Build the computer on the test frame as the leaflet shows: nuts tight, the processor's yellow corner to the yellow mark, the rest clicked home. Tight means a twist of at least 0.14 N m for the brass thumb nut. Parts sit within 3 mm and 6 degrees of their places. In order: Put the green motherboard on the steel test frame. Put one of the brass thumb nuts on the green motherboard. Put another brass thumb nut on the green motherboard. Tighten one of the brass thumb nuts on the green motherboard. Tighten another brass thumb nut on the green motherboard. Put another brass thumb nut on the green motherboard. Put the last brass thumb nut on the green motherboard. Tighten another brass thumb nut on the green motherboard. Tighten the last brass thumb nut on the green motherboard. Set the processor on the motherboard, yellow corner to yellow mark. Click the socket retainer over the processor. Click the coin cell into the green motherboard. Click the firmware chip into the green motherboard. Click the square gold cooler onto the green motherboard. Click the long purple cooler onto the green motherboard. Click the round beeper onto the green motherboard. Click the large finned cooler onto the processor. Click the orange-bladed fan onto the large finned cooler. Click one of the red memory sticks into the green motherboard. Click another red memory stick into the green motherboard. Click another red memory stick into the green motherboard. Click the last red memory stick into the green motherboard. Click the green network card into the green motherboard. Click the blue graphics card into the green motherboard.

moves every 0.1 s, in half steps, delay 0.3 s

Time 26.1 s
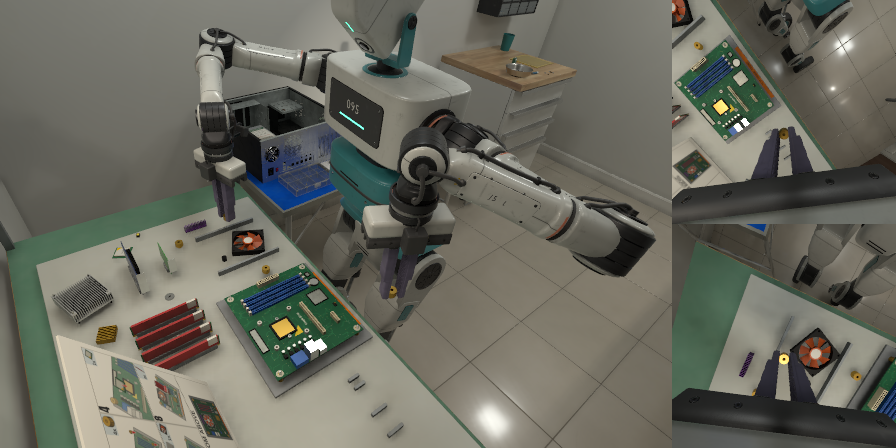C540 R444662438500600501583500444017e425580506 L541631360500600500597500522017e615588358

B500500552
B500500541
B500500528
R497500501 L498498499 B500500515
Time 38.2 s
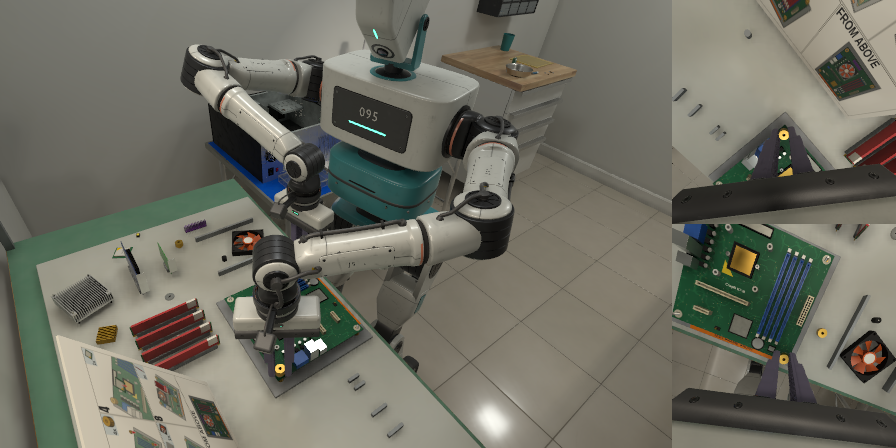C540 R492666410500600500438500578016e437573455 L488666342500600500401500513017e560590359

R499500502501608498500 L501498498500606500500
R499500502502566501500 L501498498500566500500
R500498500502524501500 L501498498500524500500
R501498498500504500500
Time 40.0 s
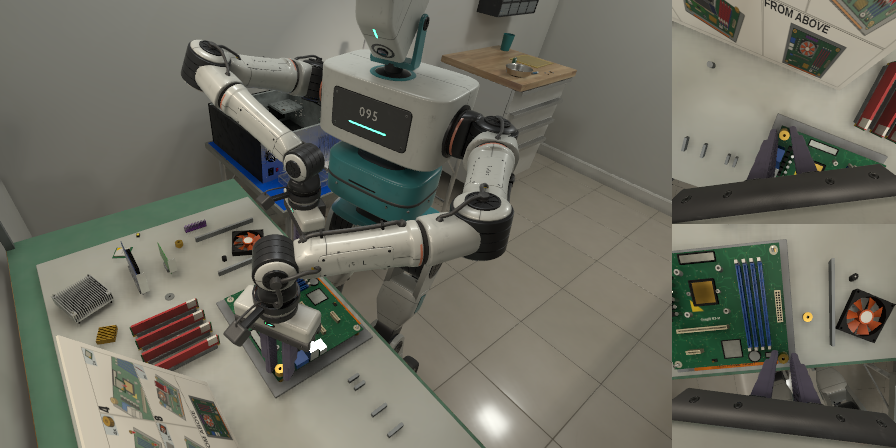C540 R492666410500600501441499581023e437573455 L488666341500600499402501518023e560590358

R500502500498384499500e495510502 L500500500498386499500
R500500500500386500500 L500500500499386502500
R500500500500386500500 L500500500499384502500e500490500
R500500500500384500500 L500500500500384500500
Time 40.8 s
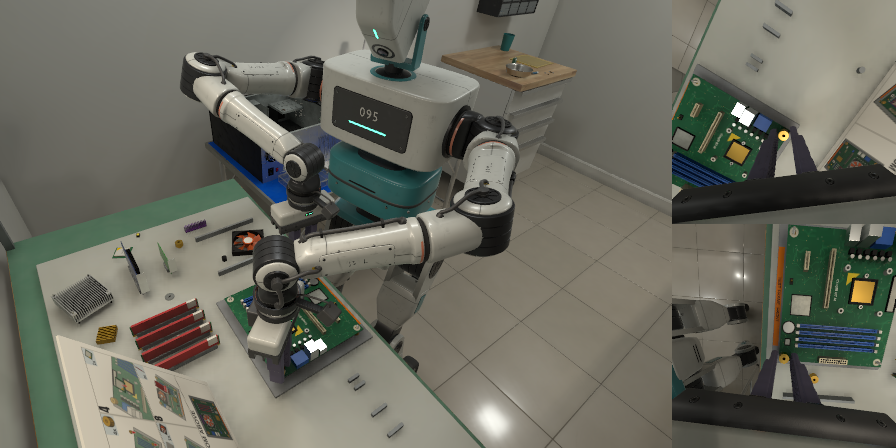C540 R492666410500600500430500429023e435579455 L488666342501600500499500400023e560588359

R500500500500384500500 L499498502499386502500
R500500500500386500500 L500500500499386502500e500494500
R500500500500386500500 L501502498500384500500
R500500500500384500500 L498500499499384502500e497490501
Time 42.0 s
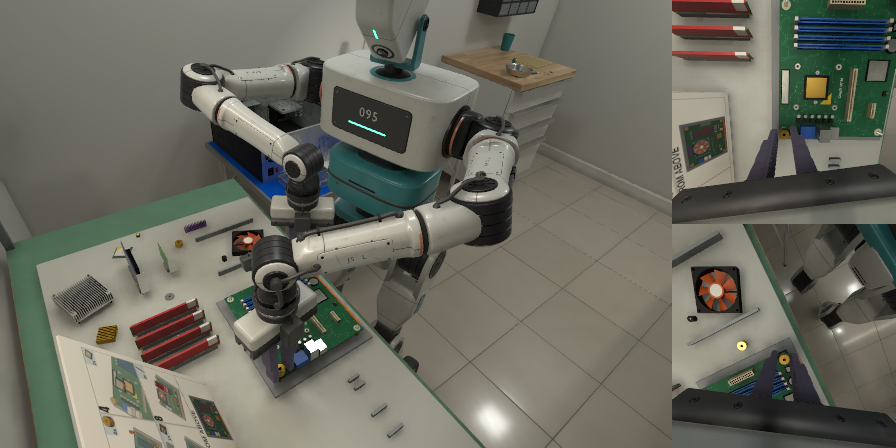C540 R492666410500600501599499515023e434583455 L488666342501600499561500580023e559584359

R500502500500608500500e503490499 L500500500500608500500
R500502500500616500500 L500500500501614498500
R500500500500616500500 L500500500503614499500e498508499
R498500499500614500500 L500500500503616499500
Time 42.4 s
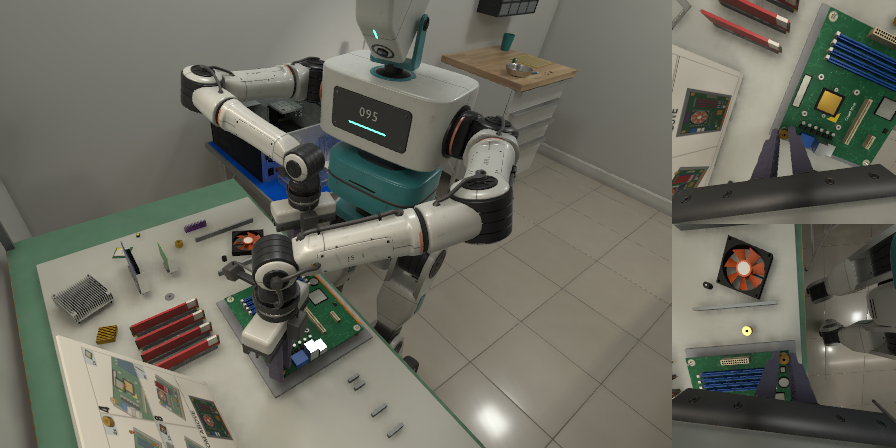C540 R492666410500600500598500521017e434583455 L488666342501600499556500583017e559584359

R498500499500614500500 L500500500501616498500e500504500
R498500499500616500500 L500500500501614498500
R498500499500616500500e502488501 L500500500501614498500
R497500501500616500500 L502500501501616498500e498504499
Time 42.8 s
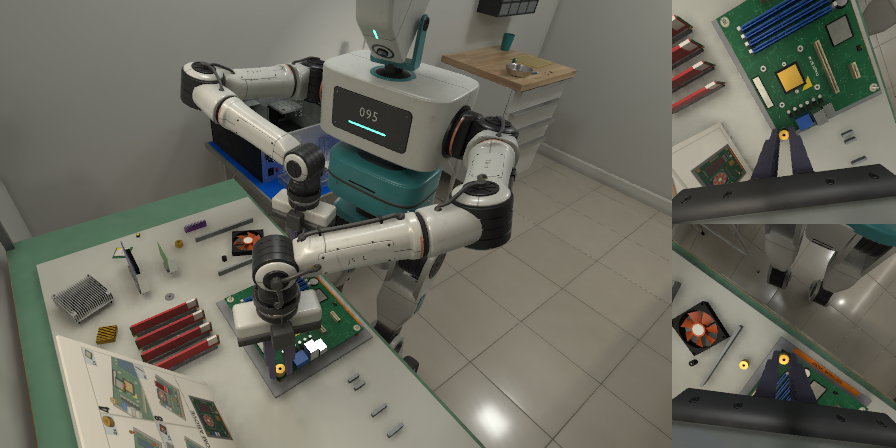C540 R493666410500600500579500439017e435582455 L488666342501600499599499510017e559586359

R497500501500616500500 L502500501501616498500
R497500501500616500500 L502500501501616498500
R497500501502616501500 L503500499501614498500e500502500
R497500503502614501500 L503500499501614498500
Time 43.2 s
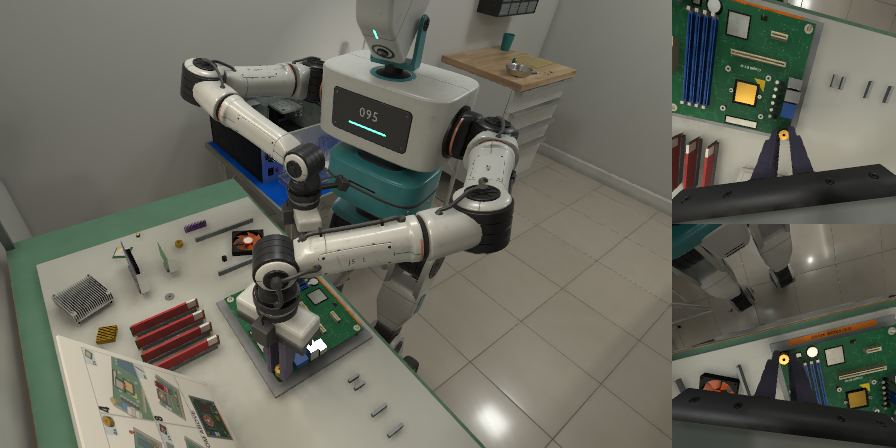C540 R493666410500600500504500400017e435580455 L488666342500600499572499431017e560587359

R497500503502614501500 L503500499501616498500
R497500503502616501500e504484500 L503500499501616498500e497502501
R499500504502616501500 L503500499501614498500
R499500504502616501500 L503500499501614498500
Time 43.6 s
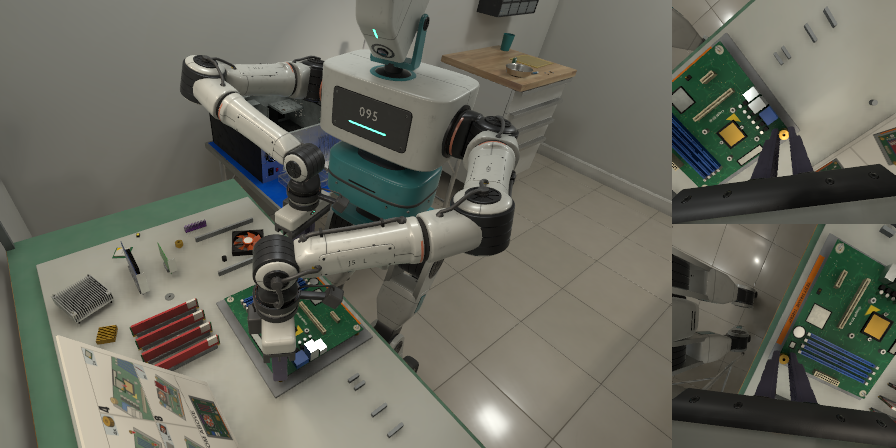C540 R493666410500600500426500432017e435578455 L488666342500600499493499400017e560589359

R499500504502616501500 L501500498501616498500e497502501
R499500504502614501500 L501500498501616498500
R499500504502614501500 L501500498501614498500
R500500504502616501500e507482499 L501500498500614500500e500502500
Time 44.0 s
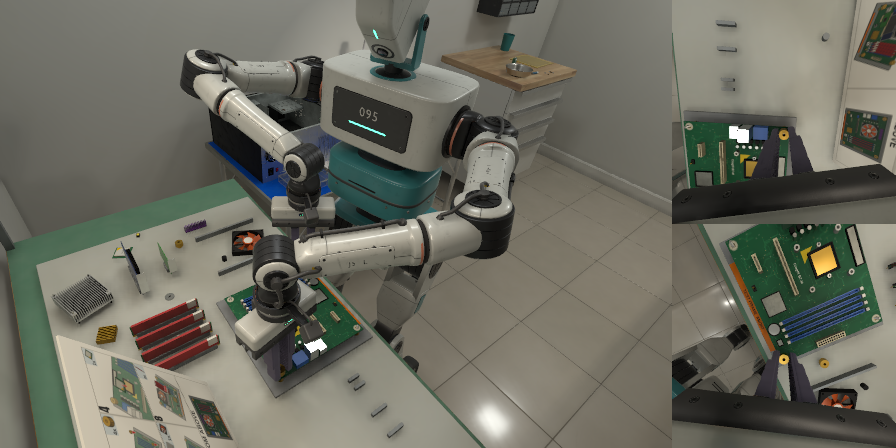C540 R492666410500600500401500513017e436575455 L488666342500600500420500441017e560589359

R501500503502616501500 L501500498500616500500
R501500503502614501510 L501500498500616500510
R501500503500614500506 L501500498500614500506e498500499
R501500503500600500500 L501500498500598500500
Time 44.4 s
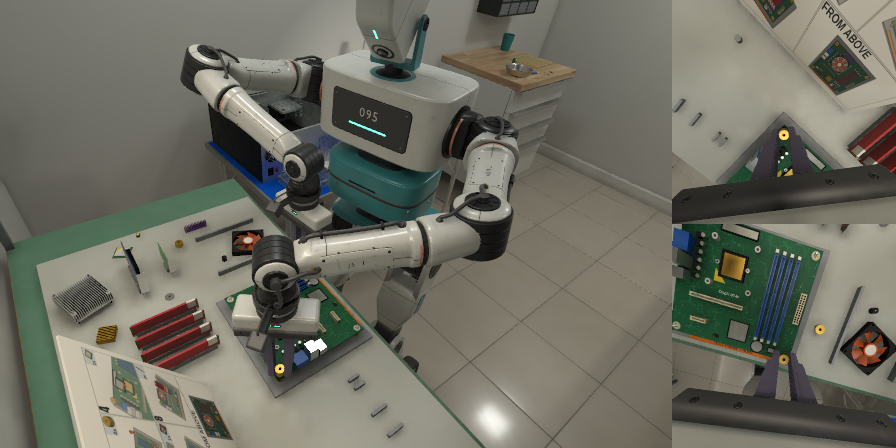C540 R492666410500600500446500584017e438572455 L488666342501600500403501523017e560590359

R500500500500520500500 L501500498500520500500
R500500500502432501500 L500500500500434500500
R500500500502392501500e493512501 L497500501498392499500e498494499
R500500500501386498500 L499500502498384499500
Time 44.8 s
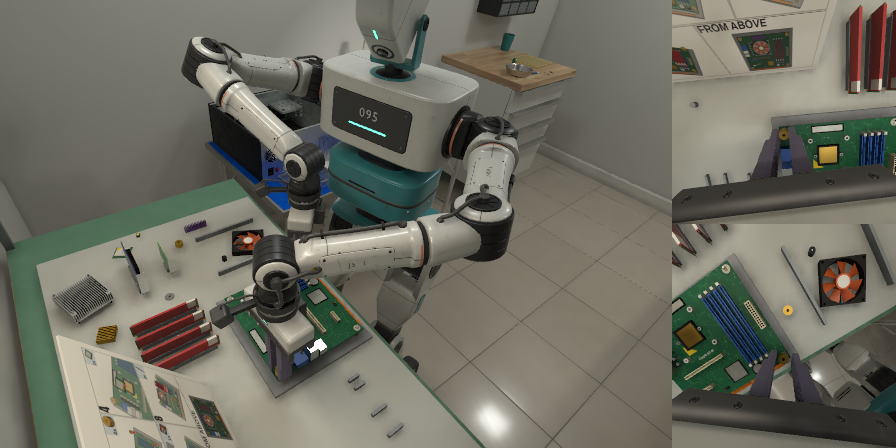C540 R492666410500600500515500599027e439570455 L488666342500600499442501581023e560590358

R500500500501384498500 L500500500500384500500
R500500500500384500500 L500500500499386502500e500492500
R499500497498386499500 L500500500499386502500
R500500500498386499500e495508502 L500498500500384500500
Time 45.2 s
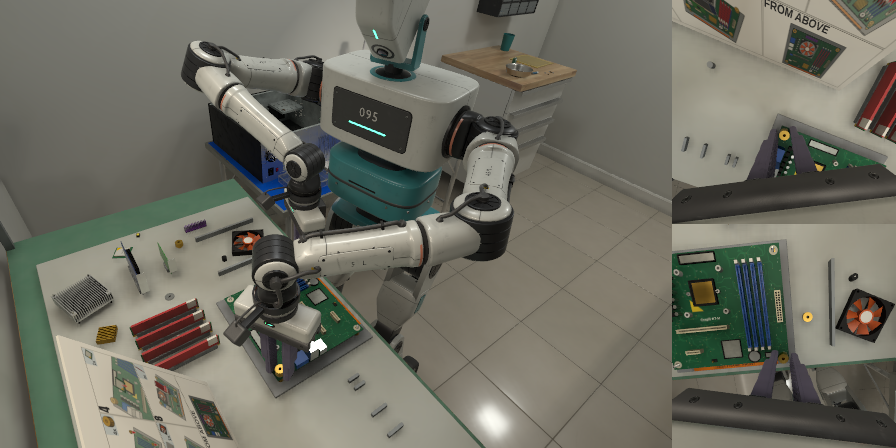C540 R492666410500600501451499587023e438573455 L488666342501600499404501529023e560590359

R499500502500384500500 L500500500500384500500
R500500500500384500500 L500500500498386499500
R501500498500384500500 L500500500498386499500e495492502
R500500500500386500500 L499500502499384502500
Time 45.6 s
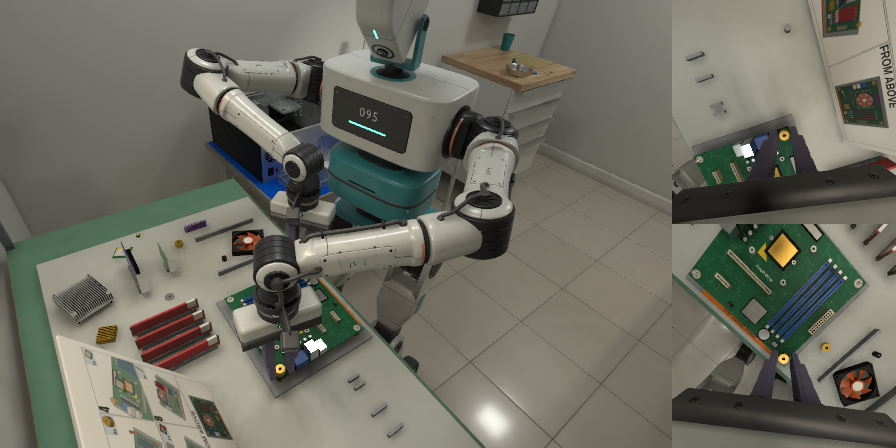C540 R492666410500600500400500508023e436576455 L488666341501600500423501436023e560589359

R500500500500386500500 L500500500499384502500
R500500500500384500500e497504501 L501500498500384500500e497494501
R500500500500384500500 L500500500500386500500
R500500500500386500500 L499500502498386499500
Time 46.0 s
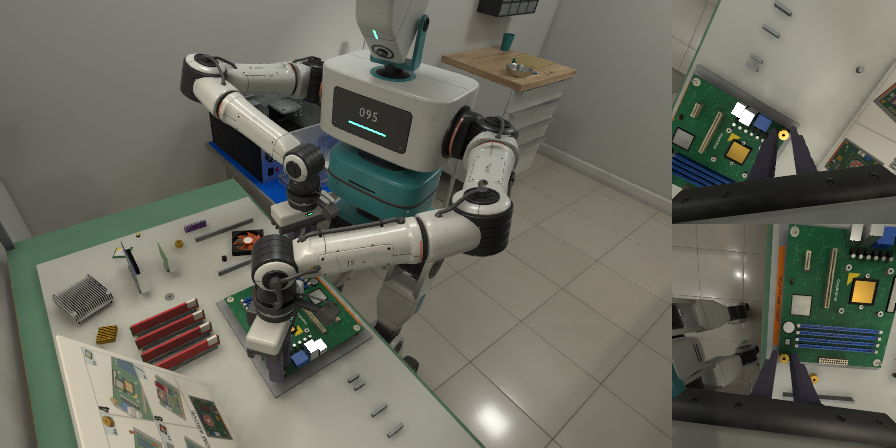C540 R492666410500600501430500429023e435579455 L488666342500600499499499400023e560588359

R500500500500386500500 L500500500500384500500e499494502
R500500500500384500500 L500500500499384502500
R500500500500384500500e497506501 L500498500497386501500
R500500500500386500500 L500500500500386500500
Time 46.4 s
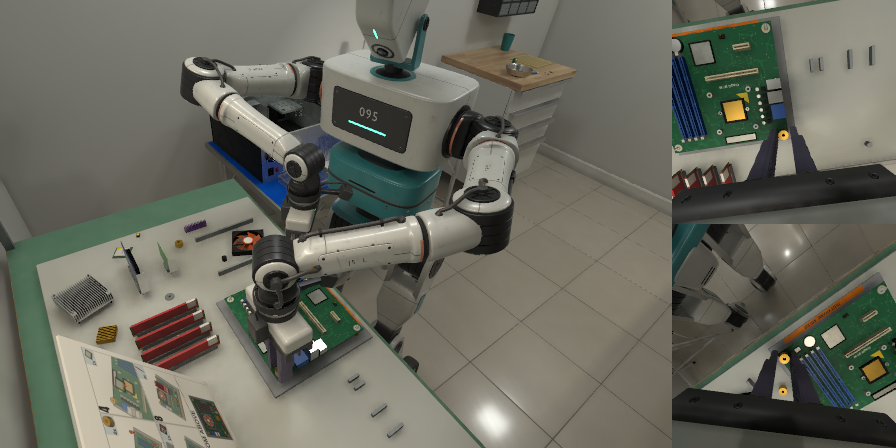C540 R492666410500600500509501400023e435581455 L488666342501600499576499434023e559587359

R500500500500386500500 L500500500500384500500e497490503
R500500500500384500500 L500502500499384502500
R500500500500384500500 L500500500497386501500
R500500500500386500488e501500498 L500500500500386500488e497494503
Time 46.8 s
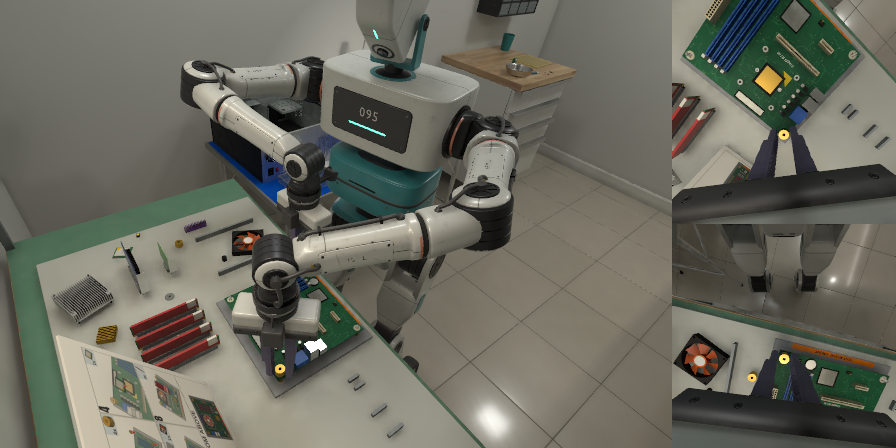C540 R492666410500600500582500443023e434583455 L488666342501600500599499516023e559585359

R500500500500386500500 L500500500500384500500
R500500500500392500500 L500500500497392501500
R500500500500432500500 L500500500497434501500
L500500500500476500500
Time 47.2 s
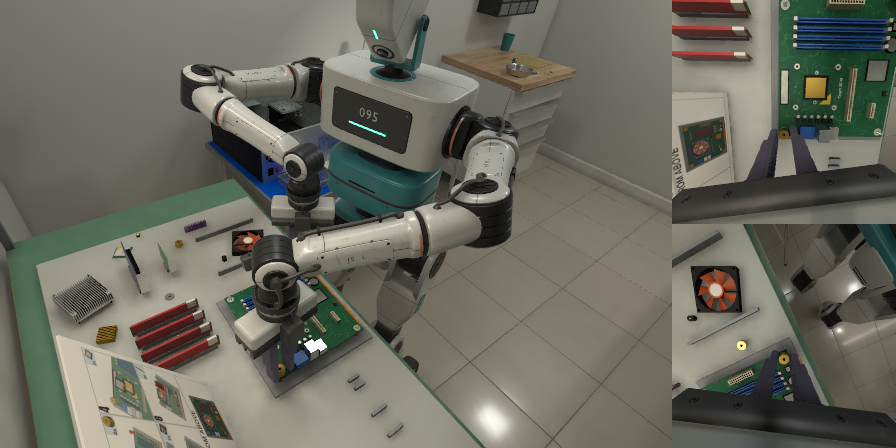C540 R492666410500600500597500525023e434584455 L488666342501600500552500586023e558584360

hold
R500500500500500500500
hold
hold
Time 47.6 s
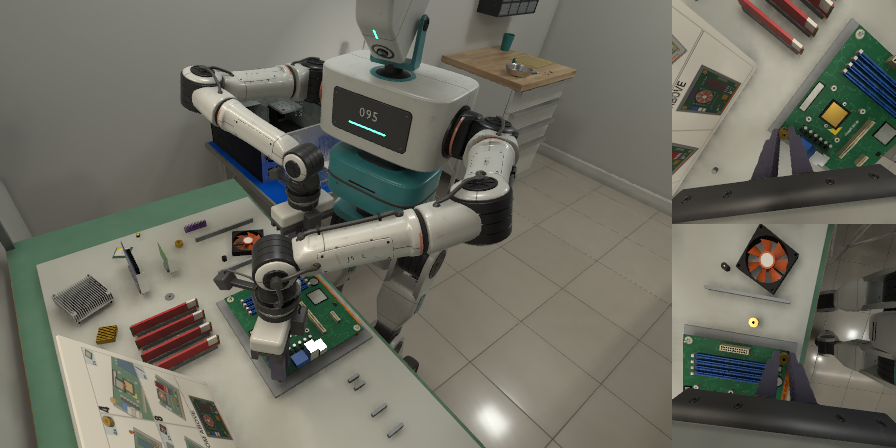C540 R492666410500600501578499562016e434584455 L488666342501600500513500599016e559584360

R500500500500548500492 L500500500500550500492e500498500
R500500500500596500500 L500500500500598500500
R500500500500614500500 L500500500502614501500
R500500500500616500500e503490497 L500500500503614499500e502504501
R500500500500616500500 L500500500501614498500
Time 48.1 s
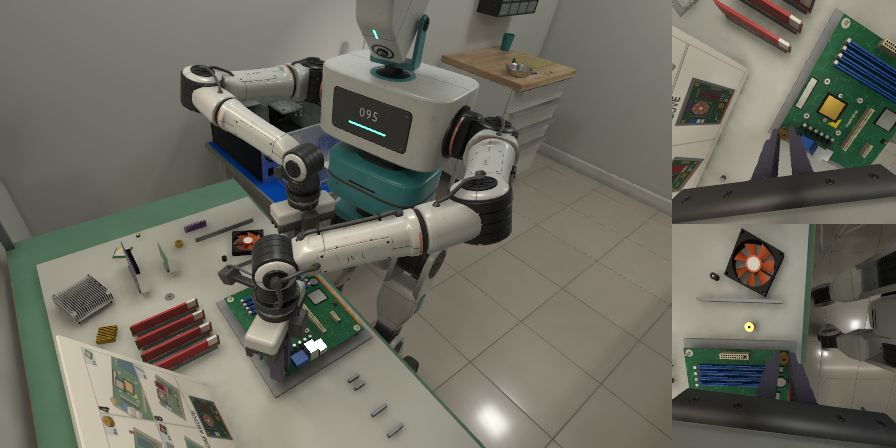C540 R492666410500600500591499541016e434584456 L488666342501600499538500593016e559584360

R498500499502614501500 L500500500501614498500
R498500499502614501500 L500500500501616498500e500504500
R498500499500616500500 L500500500503616499500
R498500499500616500500e502488501 L500500500501614498500
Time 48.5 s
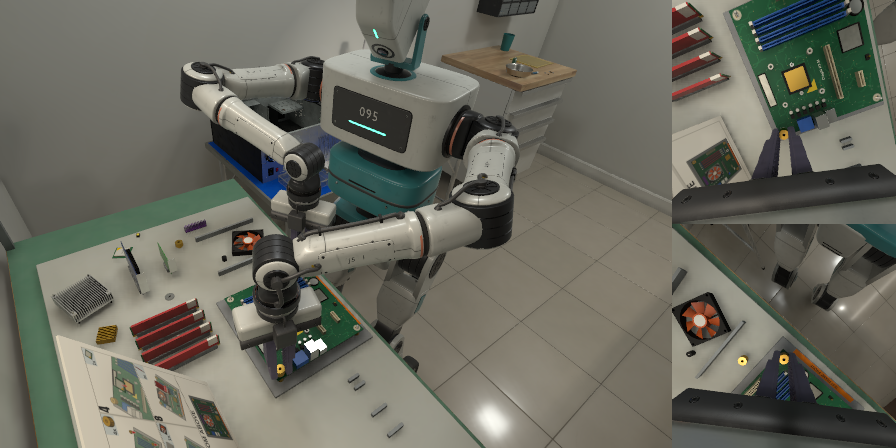C540 R493666410500600500590500457016e434583455 L488666342501600499595500532016e559585359

R497500501500616500500 L502500501501614498500
R497500501500616500500 L502500501501616498500e500504500
R497500501502616501500 L502500501501616498500
R497500501502614501500 L503500499501616498500
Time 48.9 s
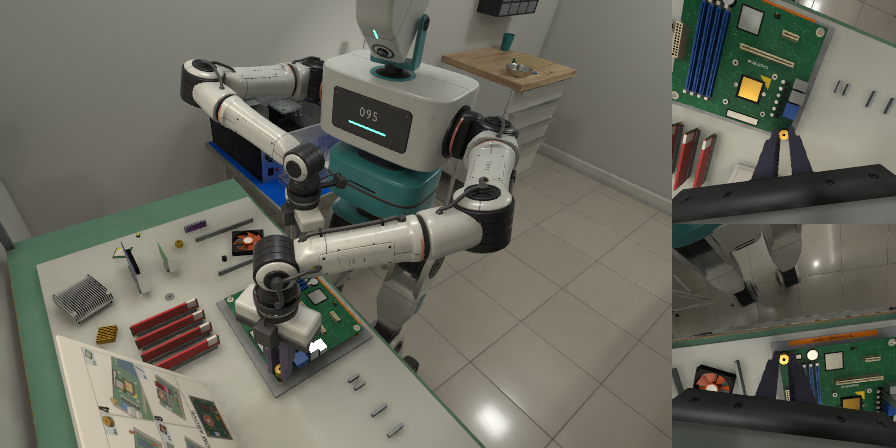C540 R493666410500600500515500401016e435581455 L488666342500600499579500439016e560587359

R497500501502614501500e503486499 L503500499501614498500e497502503
R497500503502616501500 L503500499501614498500
R497500503502616501500 L503500499499616497500
R499500504502616501500 L503500499499616497500e496500500
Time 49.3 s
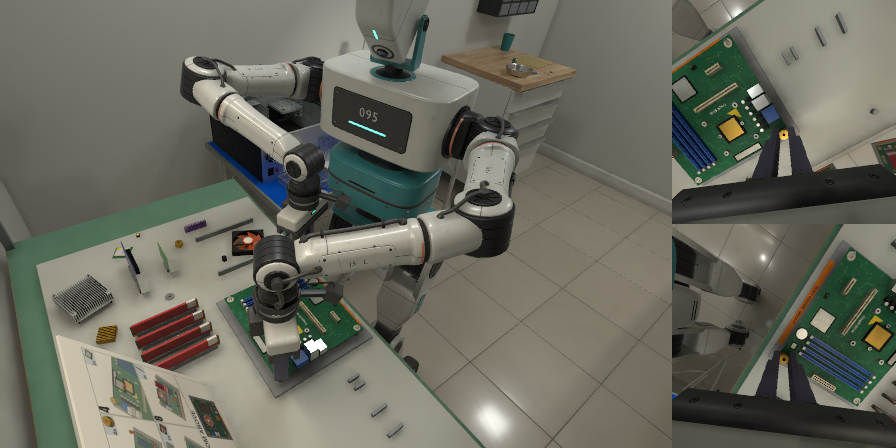C540 R493666410500600500434500425015e435579455 L488666342500600500504500400016e560588359

R499500504502616501500 L503500499501614498500
R499500504502614501500 L501500498501614498500
R499500504502614501500 L501500498501616498500
R499500504502616501500e506482500 L501500498501616498500e500500500
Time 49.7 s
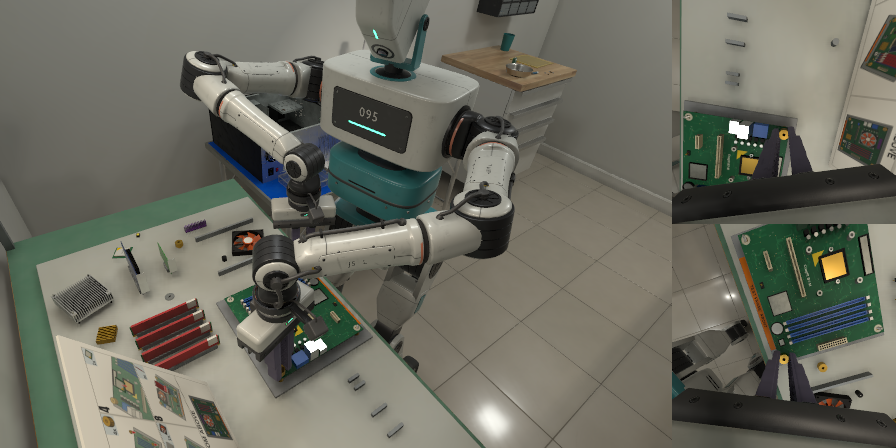C540 R492666410500600500400500492015e436577455 L488666342500600500434500425016e560589359

R500500504501616498500 L501500498501614498500
R501500503501614498500 L501500498501614498500
R501500503502614501510 L501500498500616500510e503500499
R501500503502616501507 L501500498500616500507
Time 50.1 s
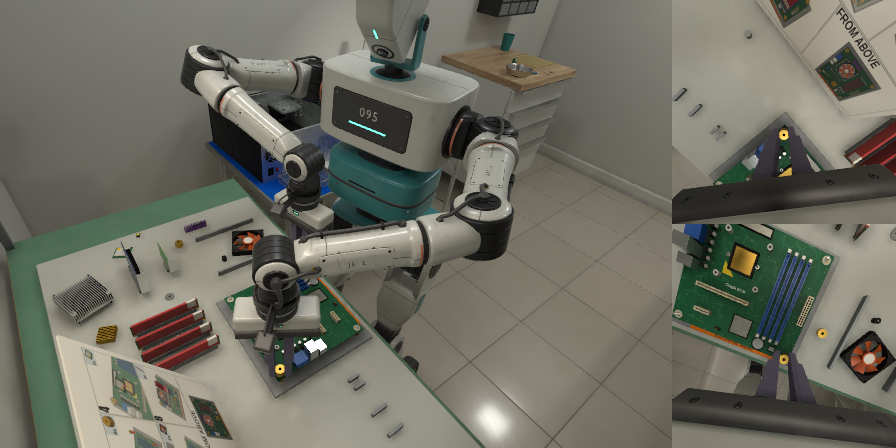C540 R492666410500600500437500578016e437573455 L488666342501600500401501512016e560590359

R501500503501600498500 L501498498501600498500
R501500503501518498500 L500500500501518498500
R500500500500432500500 L497500501499432502500e500494500
R500500500500392500500 L497500501499392502500
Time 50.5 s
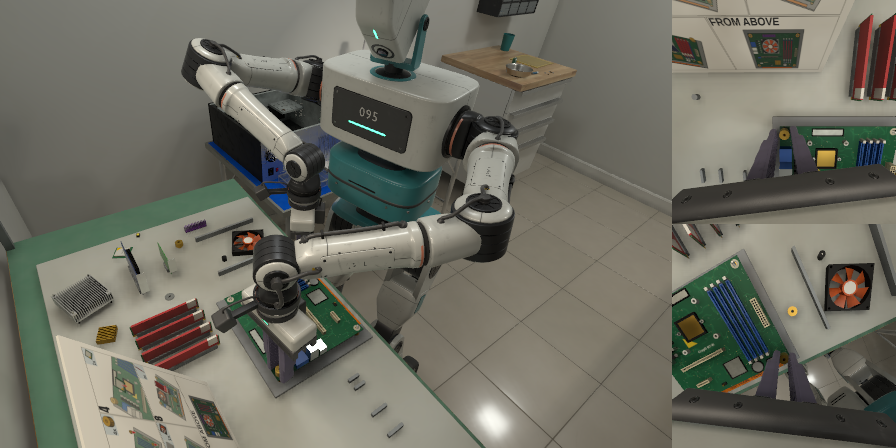C540 R492666410500600500515500599024e438570455 L488666341501600500442501581026e560591359

R500500500500386500500 L500500500499386502500
R498500499500386500500 L502502501498386499500e497496501
R499500497500384500500 L500500500498384499500
R500500500500384500500 L500498500500384500500e499492502
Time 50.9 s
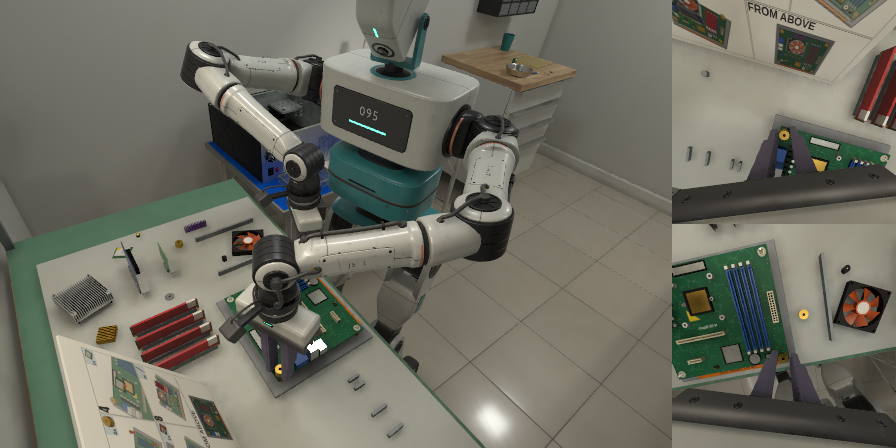C540 R493666410500600500451500587023e437573455 L488666342500600500404501529023e560591358

R500500500500386500500e497504503 L500500500499384502500
R500498500500386500500 L500498500499384502500
R501498498500384500500 L499498502500386500500
R500502500498384499500 L500502500500386500500e497498501
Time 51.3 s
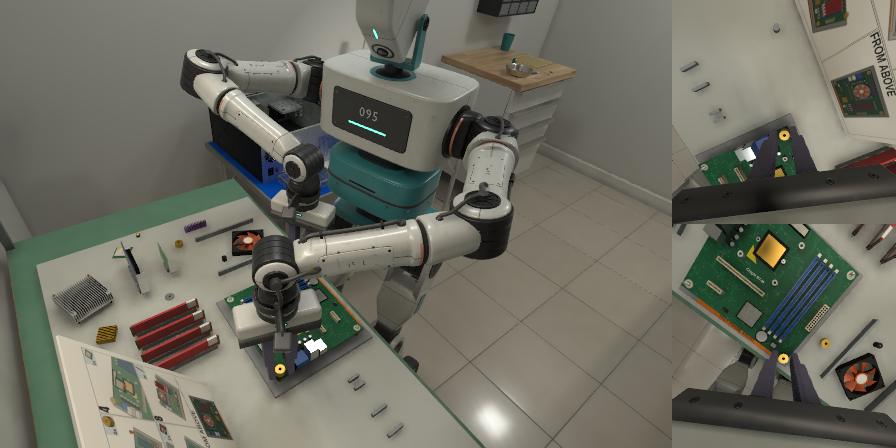C540 R492666410500600501402500519023e436576455 L488666341501600499417500445023e560589359

R500502500498384499500 L500502500498386499500
R502500501500386500500 L500500500500384500500e499490502
R500500500500386500500 L500500500499384502500
R500500500500384500500 L501500498497384501500
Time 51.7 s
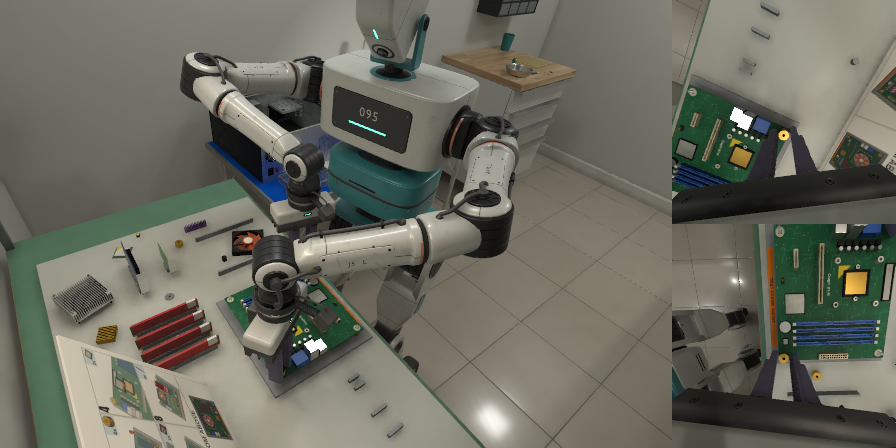C540 R492666410500600500423500437023e435578455 L488666341501600499488499401023e560588359

R500500500500384500500 L500498500500386500500
R500500500500386500500e500504500 L500500500500386500500e497494501
R500500500500386500500 L500500500500384500500
R500500500500384500500 L500500500499384502500
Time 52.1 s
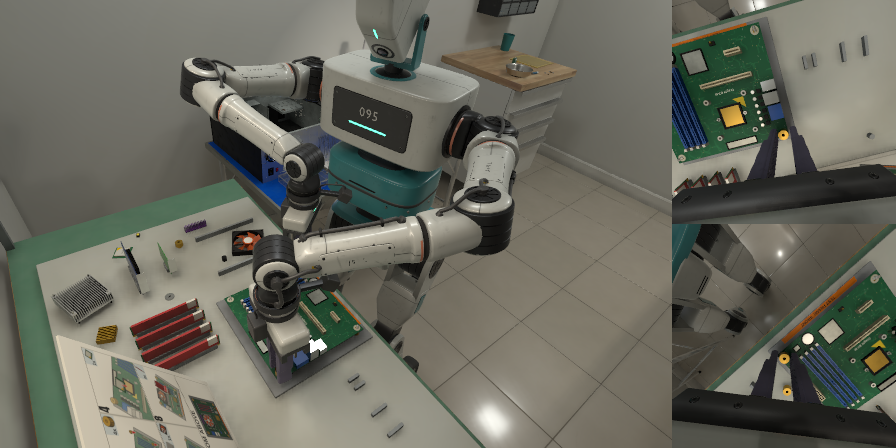C540 R492666410500600500499500400023e435581455 L488666341501600499568499427023e560588359

R500500500500384500500 L500500500499386502500e500492500
R500500500500386500500 L500500500500386500500
R500500500500386500500 L500498500498384499500
R500500500500384500500e500500500 L500500500498384499500e501492503
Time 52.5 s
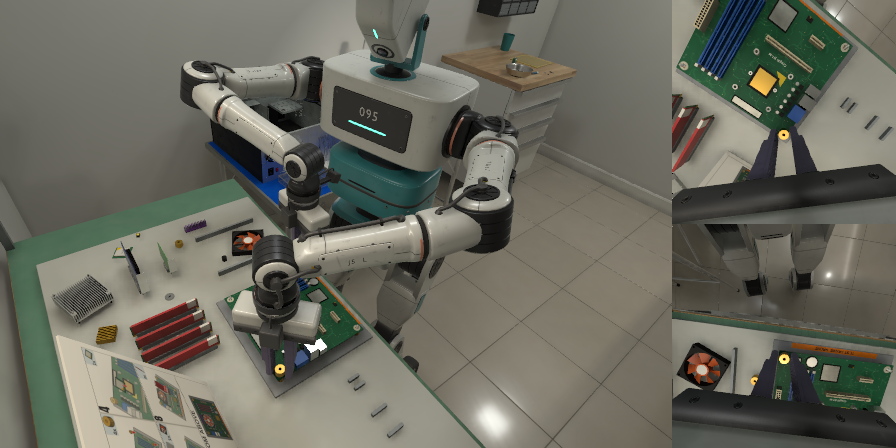C540 R492666410500600500575500434023e434582455 L488666341501600500600499505023e559586359

R500500500500384500486 L500500500499386502487
R500500500500386500500 L500500500499386502500e499486502
R500500500500402500500 L500500500499400502500
R500500500500480500500 L500500500500480500500
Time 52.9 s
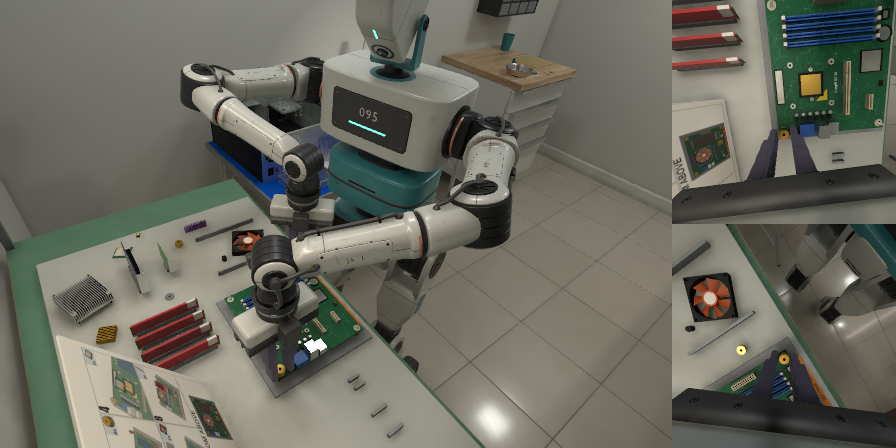C540 R492666410500600501600500504023e434583455 L488666341501600499569500572023e559585359

R500500500500566500500 L498500499500568500500
R500500500500608500500 L498500499500608500500
R500500500500616500500e503490499 L500500500500616500500e501506498
R500500500500616500500 L500500500501616498500
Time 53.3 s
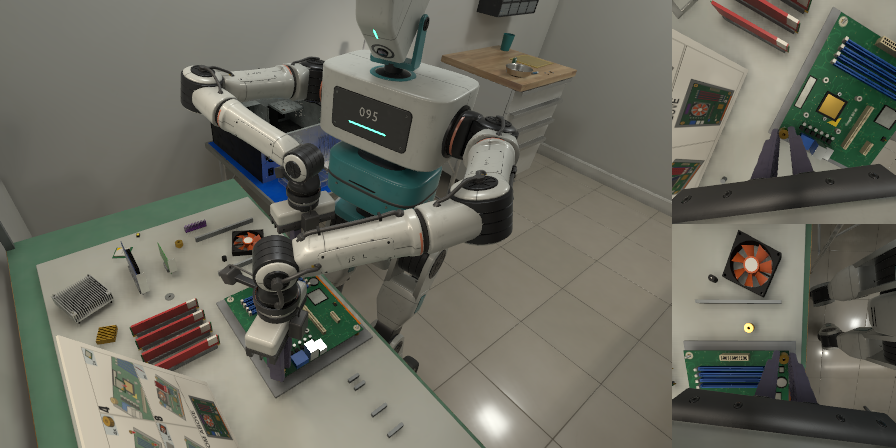C540 R492666410500600501595499531017e434584455 L488666342501600500547500588017e559584359

R498500499500616500500 L500500500503616499500
R498500499500614500500 L499500502503614499500e500504500
R498500499500614500500 L500500500501614498500
R498500499502616501500 L502500501501616498500
